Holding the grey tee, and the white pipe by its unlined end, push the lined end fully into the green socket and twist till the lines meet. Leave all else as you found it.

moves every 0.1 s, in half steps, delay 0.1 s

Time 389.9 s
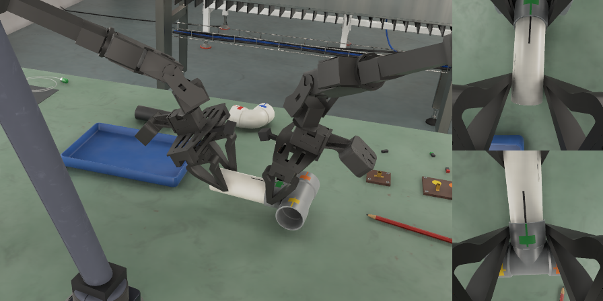C530 R525625426478597514539495592044 L507626434546589493462512408039

R502530497 L504512501
R502520497 L504504501
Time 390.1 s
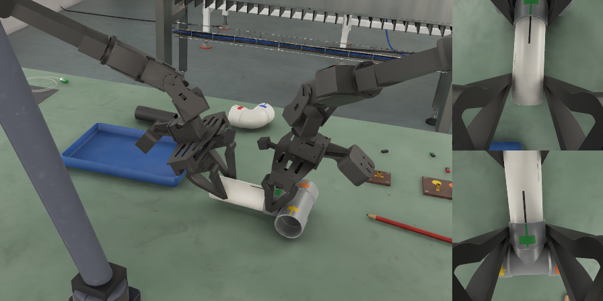C530 R525627426478597514539495592044 L507628434545589493462512408039

R502514497
R502514497 L506496502
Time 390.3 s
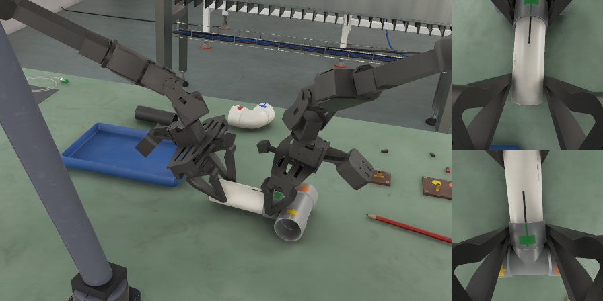C530 R525627426478596515539495592044 L507628434546589493462512408039

hold
hold
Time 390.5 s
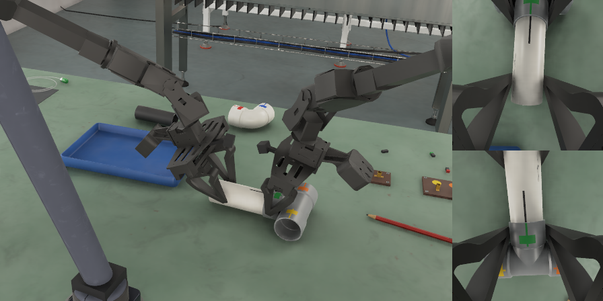C530 R525627426478596515539495592044 L507629434546589493462512408039

hold
hold
